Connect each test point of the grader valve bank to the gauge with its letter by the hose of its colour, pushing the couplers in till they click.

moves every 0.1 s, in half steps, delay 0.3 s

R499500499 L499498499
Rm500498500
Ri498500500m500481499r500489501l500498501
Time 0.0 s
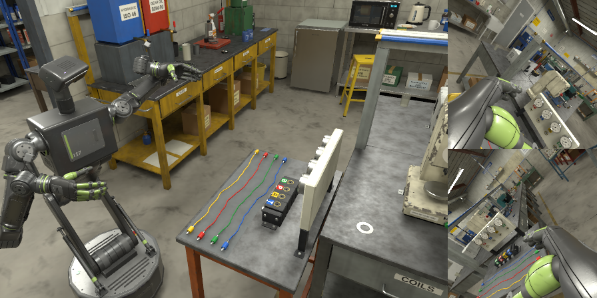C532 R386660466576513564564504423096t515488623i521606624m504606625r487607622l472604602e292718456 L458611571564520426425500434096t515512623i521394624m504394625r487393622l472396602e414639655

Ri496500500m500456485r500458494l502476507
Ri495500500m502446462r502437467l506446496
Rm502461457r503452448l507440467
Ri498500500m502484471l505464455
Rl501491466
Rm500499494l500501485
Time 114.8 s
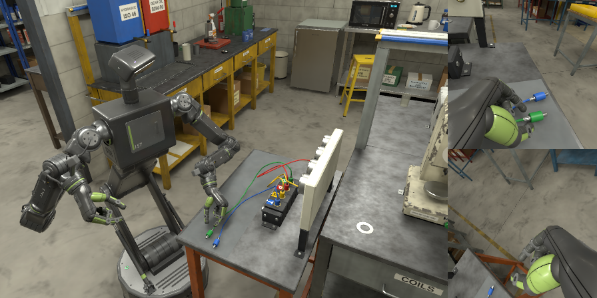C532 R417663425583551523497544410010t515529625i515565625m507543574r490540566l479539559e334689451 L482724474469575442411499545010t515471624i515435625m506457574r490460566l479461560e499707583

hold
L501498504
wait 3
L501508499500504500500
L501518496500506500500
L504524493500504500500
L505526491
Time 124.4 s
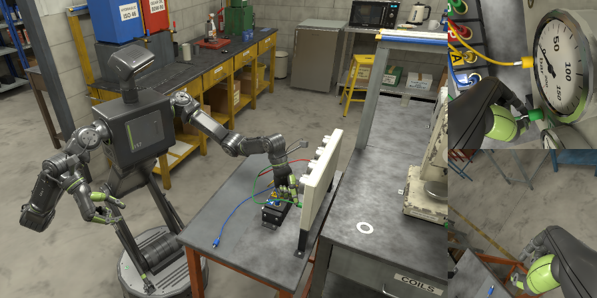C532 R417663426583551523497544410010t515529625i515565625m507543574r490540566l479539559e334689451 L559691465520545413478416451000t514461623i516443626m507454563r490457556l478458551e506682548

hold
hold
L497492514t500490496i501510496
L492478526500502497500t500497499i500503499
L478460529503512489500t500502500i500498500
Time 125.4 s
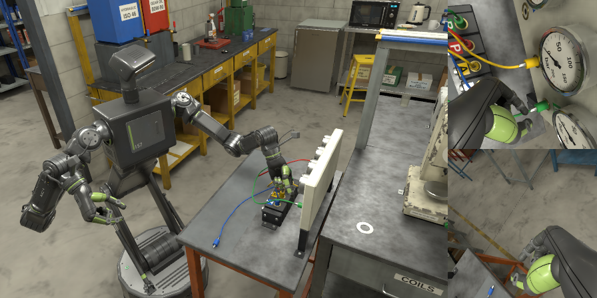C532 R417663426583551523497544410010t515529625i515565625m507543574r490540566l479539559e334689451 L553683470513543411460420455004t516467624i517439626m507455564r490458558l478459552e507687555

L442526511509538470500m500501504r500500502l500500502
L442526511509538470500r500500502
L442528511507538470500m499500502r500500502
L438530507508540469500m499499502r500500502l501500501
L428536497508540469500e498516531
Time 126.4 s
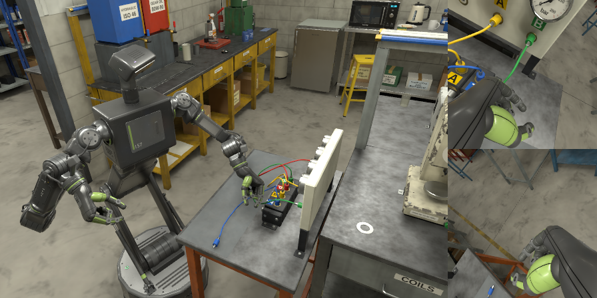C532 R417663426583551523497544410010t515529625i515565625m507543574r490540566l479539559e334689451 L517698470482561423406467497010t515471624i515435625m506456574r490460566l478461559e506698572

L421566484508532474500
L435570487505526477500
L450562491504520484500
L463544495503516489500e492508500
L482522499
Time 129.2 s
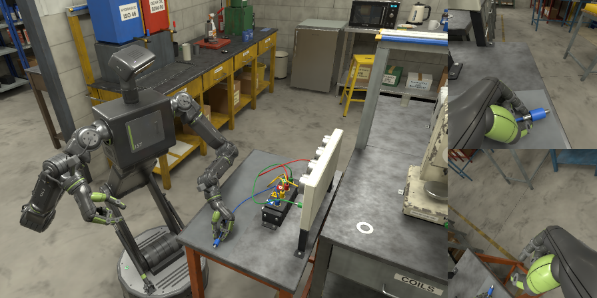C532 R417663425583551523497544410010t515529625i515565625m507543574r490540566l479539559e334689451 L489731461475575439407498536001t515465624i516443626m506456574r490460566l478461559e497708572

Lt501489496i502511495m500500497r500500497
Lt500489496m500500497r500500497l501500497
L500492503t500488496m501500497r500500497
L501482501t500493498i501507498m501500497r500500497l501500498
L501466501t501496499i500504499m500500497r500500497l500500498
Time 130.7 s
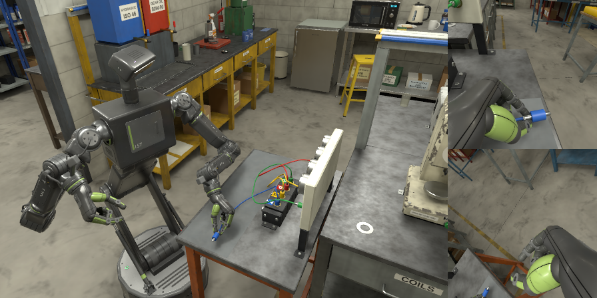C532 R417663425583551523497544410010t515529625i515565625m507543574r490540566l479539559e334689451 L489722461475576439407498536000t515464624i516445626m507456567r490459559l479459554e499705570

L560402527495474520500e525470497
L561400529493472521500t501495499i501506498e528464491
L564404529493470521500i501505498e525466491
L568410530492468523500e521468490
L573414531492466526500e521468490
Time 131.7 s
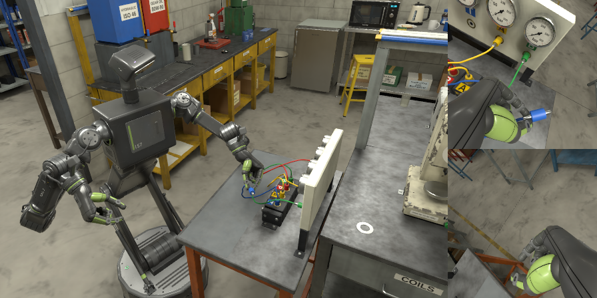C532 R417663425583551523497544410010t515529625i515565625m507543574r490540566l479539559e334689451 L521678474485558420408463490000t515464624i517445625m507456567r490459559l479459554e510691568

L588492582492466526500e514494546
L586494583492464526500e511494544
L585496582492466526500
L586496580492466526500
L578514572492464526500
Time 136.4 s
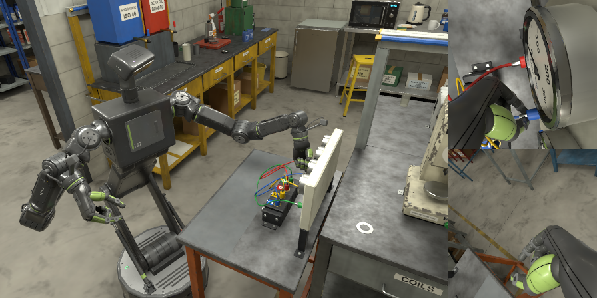C532 R417663426583551523498544410010t515529625i515565625m507543574r490540566l479539559e334689451 L582691506512551415485416448000t512459623i515441627m507455563r490457557l478459551e516680571

hold
L514498488496502493500
L510504496491506486500
L506508500488508483500e495528534
L501508504491508486500e495526534
L499506504494506492500
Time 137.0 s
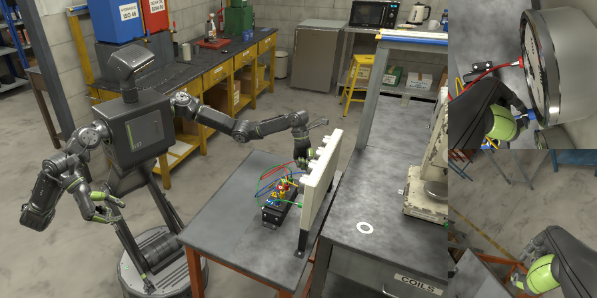C532 R417663426583551523498544410010t515529625i515565625m507543574r490540566l479539559e334689451 L582690506512551415485416448000t513458623i516440627m507455563r490457556l478459551e517679571

Li501516494
hold
hold
hold
L496492513t500493498i501508498
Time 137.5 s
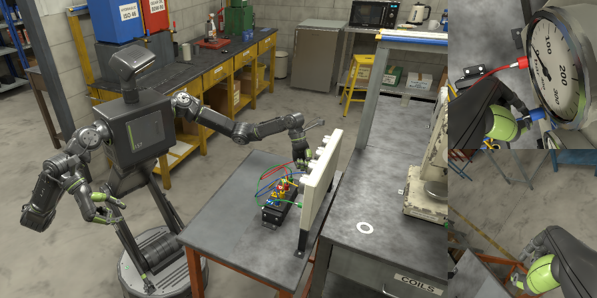C532 R417663426583551523497544410010t515529625i515565625m507543574r490540566l479539559e334689451 L582692507512545411474415454000t516463624i517444626m507455563r490457556l478459551e515685577

L489478526500502497500t500499500i500501500
L471450542500510492500t500502500i500498500
L450428549500520486500t500508501i499491500m500500501r500500501l500500501
L434422545500528480500t500515501i499484500m500502504r500500503
L426428531500536475500t500512500m500503505r500501503l501502505e502494558
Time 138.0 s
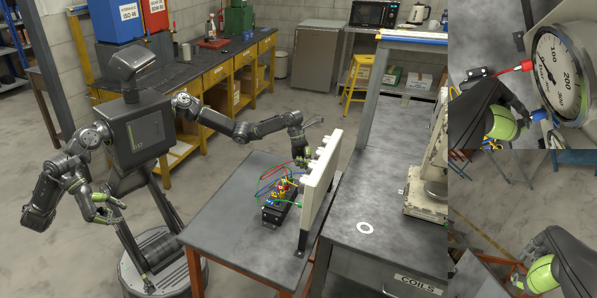C532 R418663425583551523497544410010t515529625i515565625m507543574r490540566l479539559e334689451 L581689510511545411472416454000t515461624i516446626m507455563r490457556l478459551e515685579

L421446524499540472500m500500505r500502506l501501503e500492572
L418464524501540473500m500500506r500502505l501502504e496488585
L418474524500540475500m499499506r500500504l501502503e492492578
L418476524498540473500m499500502r500500502l501501503
L418476524499540472500m500499502r500500502
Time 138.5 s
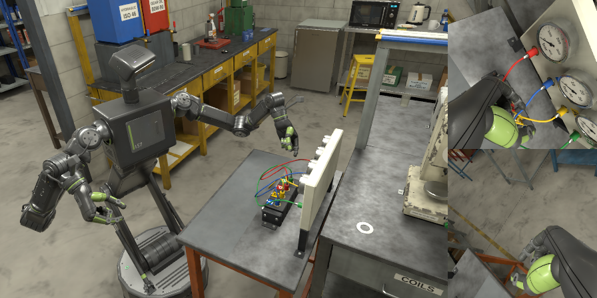C532 R417663426583551523497544410010t515529625i515565625m507543574r490540566l479539559e334689451 L561672519495545411443425466017t515476624i515430626m507457569r490459562l478460555e515685595

L418476524501540473500
L423476523500538475500r500500501l500499501
L431478520500534477500m500500501
L444482515501528482500
L458488512500520486500
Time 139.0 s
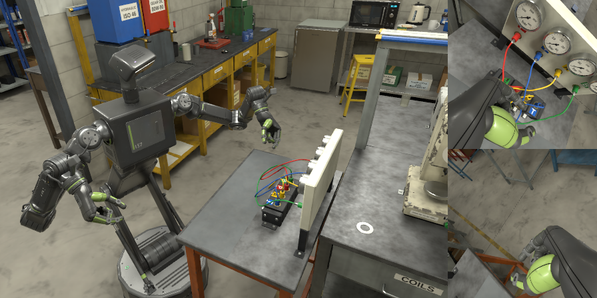C532 R417663426583551523497544410010t515529625i515565625m507543574r490540566l479539559e334689451 L538666526475549417418444491018t515476624i515429626m506456574r490459565l479461559e512685611

L477492506498510493500
hold
L499498501
hold
hold
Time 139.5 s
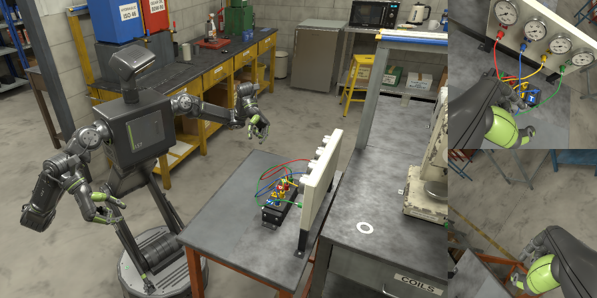C532 R417663426583551523497544410010t515529625i515565625m507543574r490540566l479539559e334689451 L527663529467553422411455507018t515476624i515429626m507456574r490459566l479461559e510686616

hold
hold
hold
hold
hold
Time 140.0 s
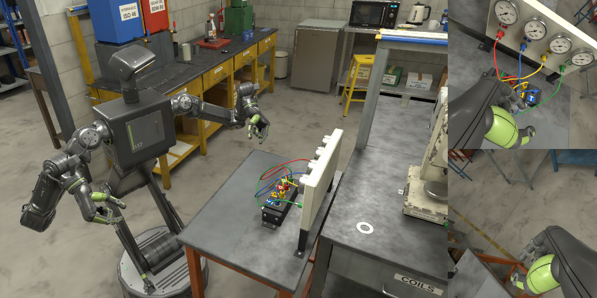C532 R417663426583551523497544410010t515529625i515565625m507543574r490540566l479539559e334689451 L527663529467553422411455507018t515476624i515429626m507456574r490459566l479461559e510686616

hold
hold
hold
hold
hold
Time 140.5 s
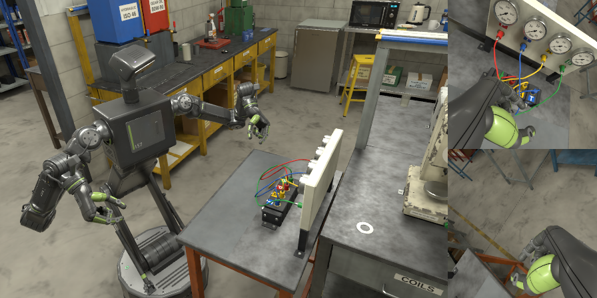C532 R417663426583551523497544410010t515529625i515565625m507543574r490540566l479539559e334689451 L527663529467553422411455507018t515476624i515429626m507456574r490459566l479461559e510686616

done
